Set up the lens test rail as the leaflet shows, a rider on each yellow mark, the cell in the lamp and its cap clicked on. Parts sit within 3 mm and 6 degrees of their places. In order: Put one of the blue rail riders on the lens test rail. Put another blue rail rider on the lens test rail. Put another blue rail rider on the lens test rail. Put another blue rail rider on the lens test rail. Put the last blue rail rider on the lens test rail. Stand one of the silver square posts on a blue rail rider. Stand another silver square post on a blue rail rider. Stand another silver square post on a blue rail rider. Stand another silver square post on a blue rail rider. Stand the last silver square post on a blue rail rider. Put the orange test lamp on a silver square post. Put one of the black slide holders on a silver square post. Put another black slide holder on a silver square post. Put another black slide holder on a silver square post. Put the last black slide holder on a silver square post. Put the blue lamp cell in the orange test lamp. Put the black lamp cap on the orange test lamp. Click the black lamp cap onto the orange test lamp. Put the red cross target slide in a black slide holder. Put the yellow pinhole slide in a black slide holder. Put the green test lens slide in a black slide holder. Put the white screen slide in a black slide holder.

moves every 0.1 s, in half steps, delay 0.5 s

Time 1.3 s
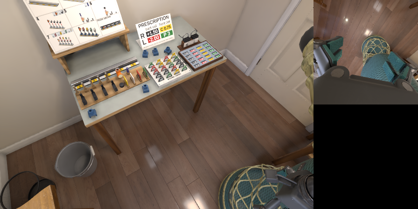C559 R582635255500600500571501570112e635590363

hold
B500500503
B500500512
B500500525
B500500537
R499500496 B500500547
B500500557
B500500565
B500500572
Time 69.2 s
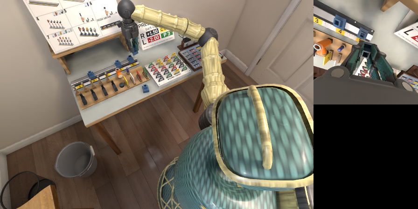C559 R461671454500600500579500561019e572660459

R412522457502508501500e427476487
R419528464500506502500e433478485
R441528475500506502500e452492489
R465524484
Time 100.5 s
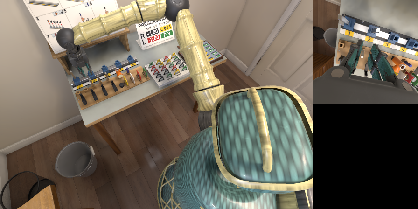C559 R401671407492599512587501549025e521599432

hold
R500510498
R500522498
R500536498
R500540498
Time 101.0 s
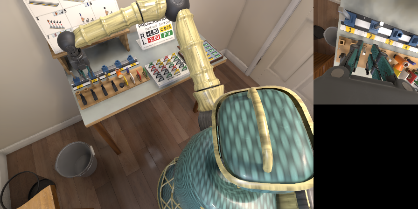C559 R402672405493599512587501549025e521599432

R500530500
R500514500
hold
R501500498
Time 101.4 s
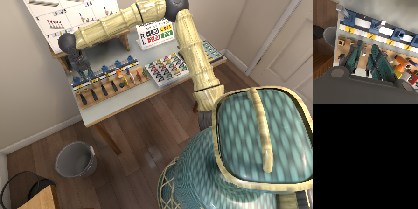C559 R402675405493599512587501549025e521600432

R500500498500500502475
hold
hold
hold
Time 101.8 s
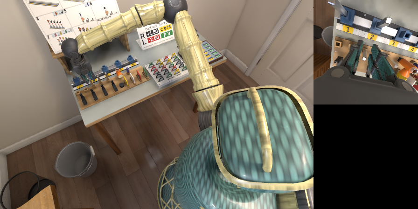C559 R402681405493599512587501549025e519602433

hold
R502498500
hold
hold
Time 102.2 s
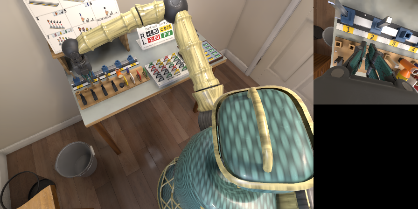C559 R402681405492599512587501549009e520602433

hold
R500486498
R500474498
R500460498
R503454503
R514458534
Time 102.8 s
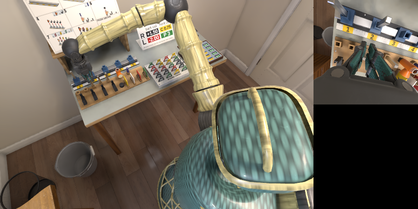C559 R402681405492599512587501549009e520602433

R527466568
R534476591
R536484596
R535490592
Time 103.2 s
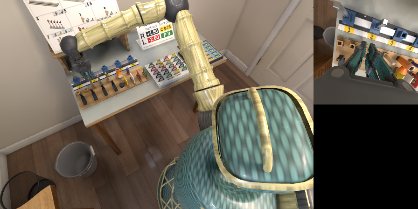C559 R402676405492599512587501549009e521600433

R533492585
R525494560
R515496537
R506496515
